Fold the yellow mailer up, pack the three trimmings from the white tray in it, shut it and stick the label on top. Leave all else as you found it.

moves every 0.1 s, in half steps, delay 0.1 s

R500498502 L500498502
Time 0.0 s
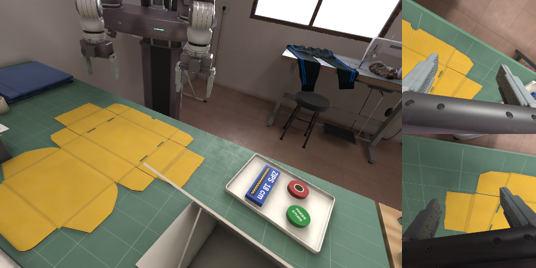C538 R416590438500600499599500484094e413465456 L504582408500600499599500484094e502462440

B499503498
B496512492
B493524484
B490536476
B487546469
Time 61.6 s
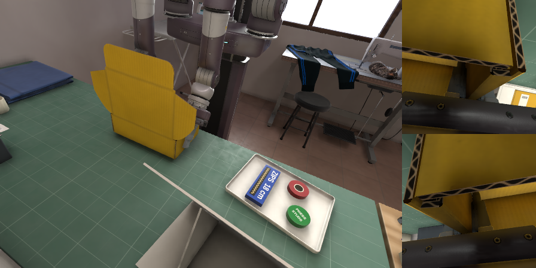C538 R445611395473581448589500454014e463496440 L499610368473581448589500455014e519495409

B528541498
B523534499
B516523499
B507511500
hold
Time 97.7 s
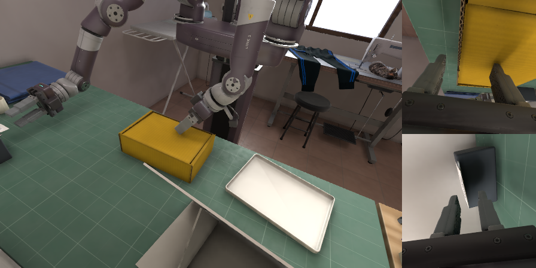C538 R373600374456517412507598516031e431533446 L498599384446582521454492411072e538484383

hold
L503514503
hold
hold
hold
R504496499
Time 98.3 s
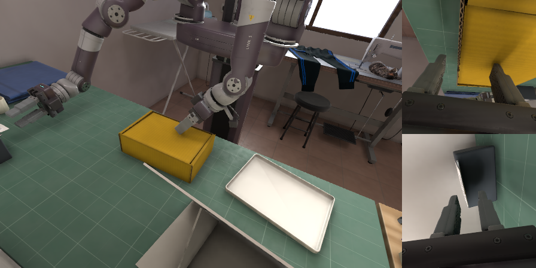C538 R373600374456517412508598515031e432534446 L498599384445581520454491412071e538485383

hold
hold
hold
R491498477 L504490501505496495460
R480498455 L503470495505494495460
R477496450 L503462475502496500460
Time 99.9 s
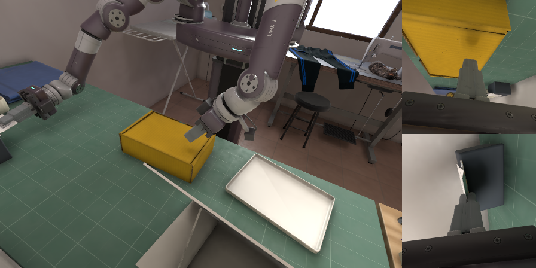C538 R371599369456517412508599515000e432534444 L503589356446582519457492410000e548481376

R560458569
R578458557
R595460543
R604462535e521442491 Le500504500
R607464530
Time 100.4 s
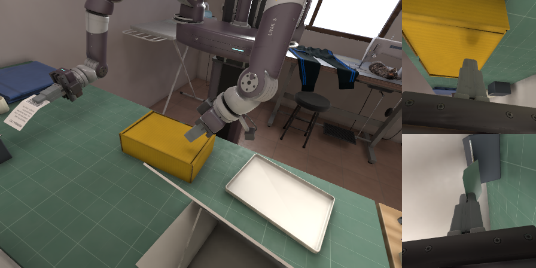C538 R389589386455518412508598516000e433513448 L503589356445582519457492410000e548481376

R608466526
R609472521
R611480511498496500500
R615488500
R615494491
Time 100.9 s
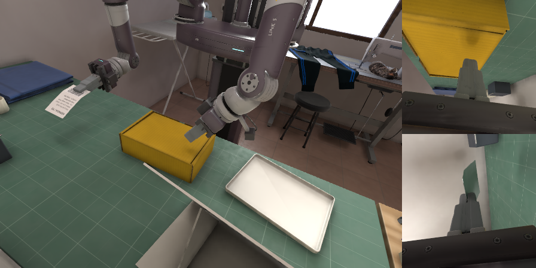C538 R418582392456518412508598516000e443503443 L503589356445582519457492410000e548481376

R618496489
R616498489
R614498490
R612498490
R614500490
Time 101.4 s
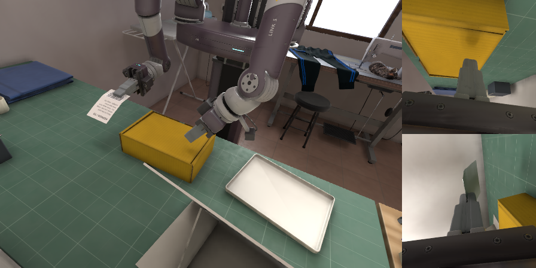C538 R445581389457518412508598516000e468504428 L503589356445582519457492410000e548481376

R614498488
R614498488
R612498490500498500500
R605498492
R566498494
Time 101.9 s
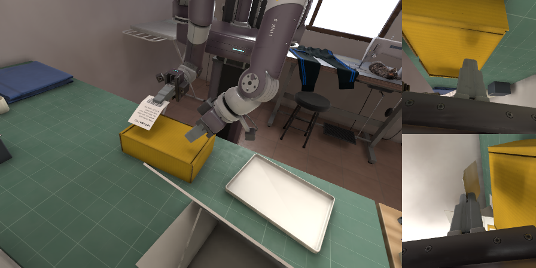C538 R479581385457518411508598516000e508504424 L503589356445582519457492410000e548481376

hold
hold
hold
hold
R501498504
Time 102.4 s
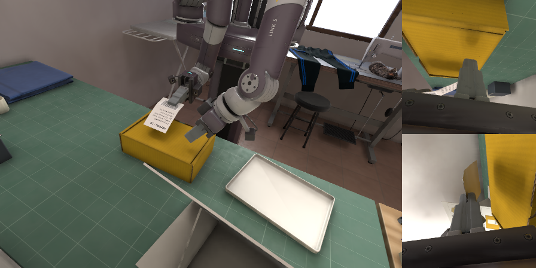C538 R487581384458518411508598516000e517503427 L503589356445582519457492410000e548481376

hold
R497500507 L499498504
hold
hold
hold
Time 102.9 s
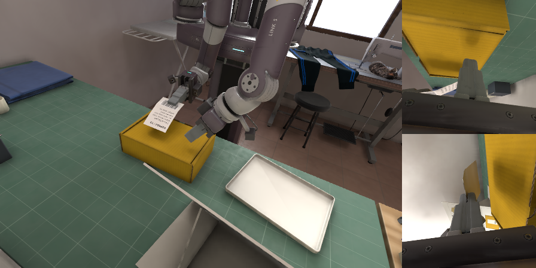C538 R487581385458518411508598516000e517504427 L503589356445582519457492410000e548481376

R498520500 L474498512
R497544497 L447498522
R495550495 L436498526
R495544495 L436498526
R497540497 L438496526
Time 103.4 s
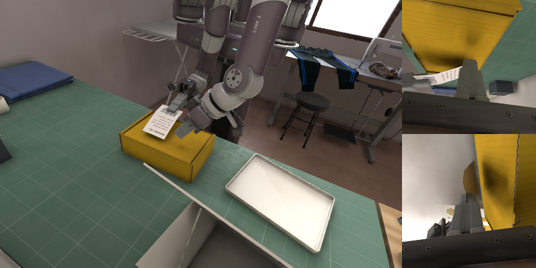C538 R487589384458517411508598516000e516511425 L494589359445582519457492410000e542482379

R500536498 L438496526
R500520500 L438498526
R500506500 L442502523
L465524516
L487548507
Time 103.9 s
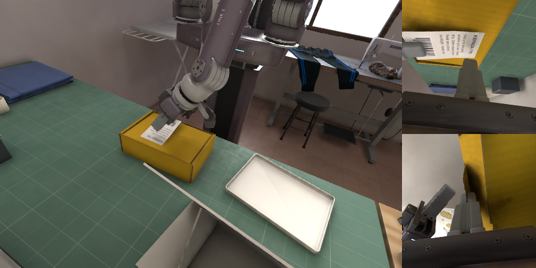C538 R486596382458517411508598516000e515518425 L477589366446582519457492410000e532484385

R500498502 L500548502
L504536501
L502516502
L502512502
hold
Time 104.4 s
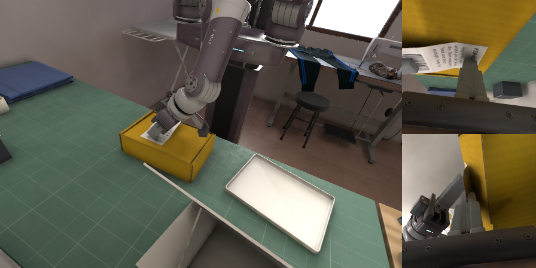C538 R486596382458518411508598516000e515518425 L475597366445581519457491410000e529491383

hold
R501496504500500502512
R501492506
R504488526500500500500
R501488543
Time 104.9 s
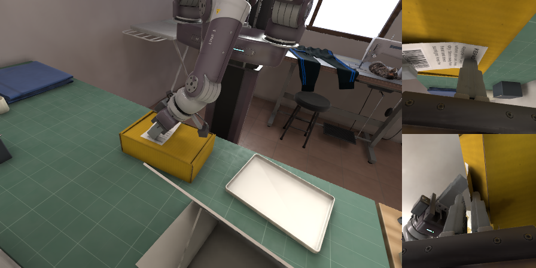C538 R486596383458518411507598516013e515518425 L475598366445581519457492410000e529492383

R484486547503498497500
R462484543509494494528 L502508502
R440482534512492491500 L502496502
R425480524512492489500 L506484507
R419476515514492489500 L518482535
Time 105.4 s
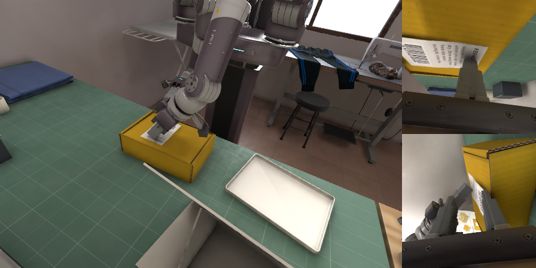C538 R479592393462525411511597522041e506513425 L475597366445581519457492410000e530491383

R422474509514492489500 L530490561
R422474507512490489500 L523508548
R421474503512490489500 L508522519
R418474497514490489500 L503520503
R424476498514490491500 L502504500
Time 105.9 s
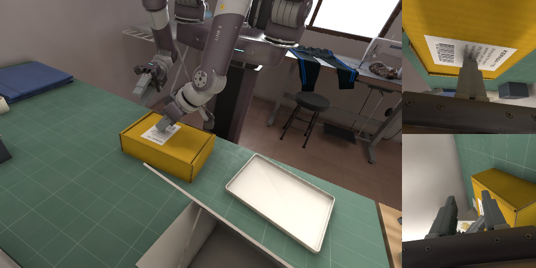C538 R458586396472539412518592535041e466497430 L479598375445582519457492410000e530488386

R453486502 L502492500
L505480505
L519480533
R504496501500500500500 L532496561
L525514548
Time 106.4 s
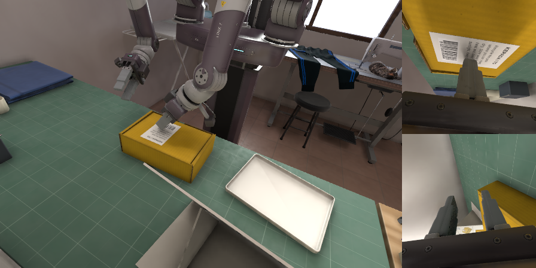C538 R447583395478546414520588542041e454488439 L481595378445581519457492410000e530484387

L508524519
L502518502
hold
L504506499500500498500
hold
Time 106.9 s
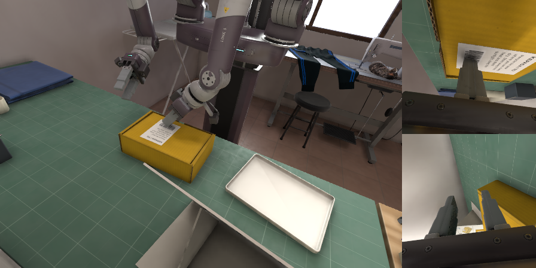C538 R447582396478546414521588542041e454488439 L483598384445581519457492410000e530486389

hold
hold
R503498497
hold
hold
R502498500
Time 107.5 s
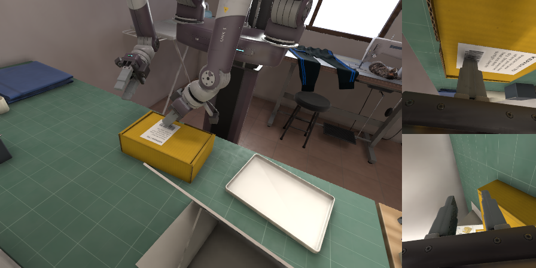C538 R447582395478546414521588542041e454488438 L483598384445581519457492410000e530486389

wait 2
L507490496498500498540
L519472492
L544460476492498500500
L570460464485498499500
L585460457483500498500
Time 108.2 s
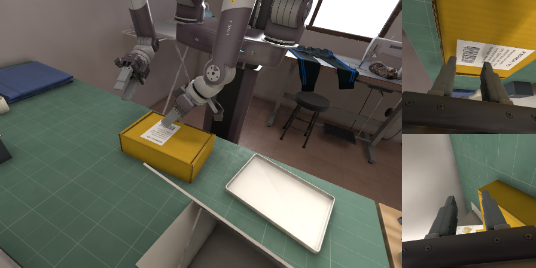C538 R447583395478546414521588542041e454488438 L488594381445582516457489410040e533480388

L586460453481500498500
L583458449475498499500
L583454449471496498500
L581452450469494497500
L576454453469494497500
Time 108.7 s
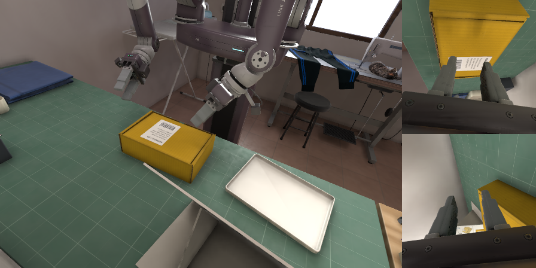C538 R447582395478546414520588542041e454488438 L510583368446584498459472413040e551468388

L547470471481498498500
L516488490
L502498498
hold
hold
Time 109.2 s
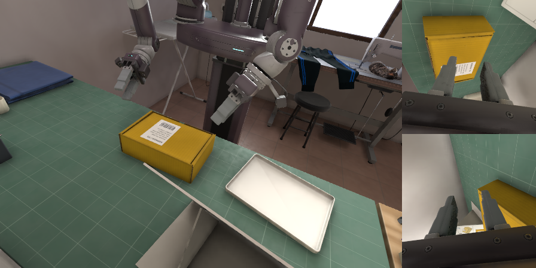C538 R447582395478546414520588542041e454488438 L521576362447584485460460417040e559463392

hold
hold
hold
hold
hold
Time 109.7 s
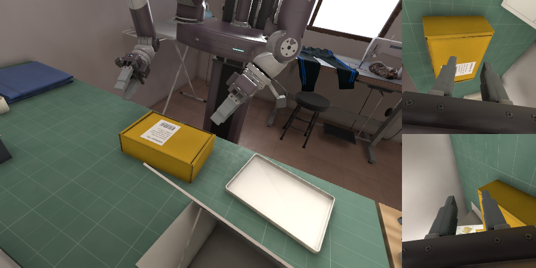C538 R447582395478546414520588542041e454488438 L521576362448584485460460417040e559462392

hold
hold
hold
hold
hold
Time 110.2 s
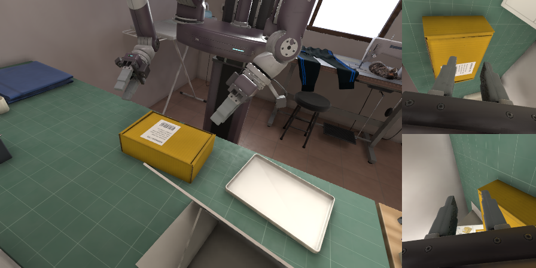C538 R447582395478546414520588542041e454488438 L520576362448584485460460417040e559462392

done
